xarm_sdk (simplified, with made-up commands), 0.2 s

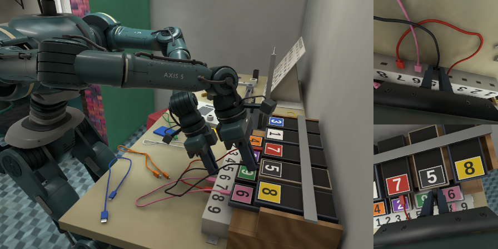R 680 -165 137, 42 -1 -91, 0 -100 1, 11. L 572 -79 38, 43 0 -90, 0 100 0, 15. Base. Camera 701 -718 503, -28 85 -45, 95 31 1
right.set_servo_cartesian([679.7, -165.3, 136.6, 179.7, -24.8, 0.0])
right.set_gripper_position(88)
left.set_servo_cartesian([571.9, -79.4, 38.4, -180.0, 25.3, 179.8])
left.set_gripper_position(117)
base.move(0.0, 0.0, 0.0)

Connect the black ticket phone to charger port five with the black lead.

right.set_servo_cartesian([677.9, -166.0, 137.6, 179.9, -25.3, -0.1])
right.set_gripper_position(179)
left.set_servo_cartesian([570.3, -78.7, 38.6, -179.8, 25.6, 179.9])
left.set_gripper_position(201)
base.move(0.4, -0.1, 0.0)
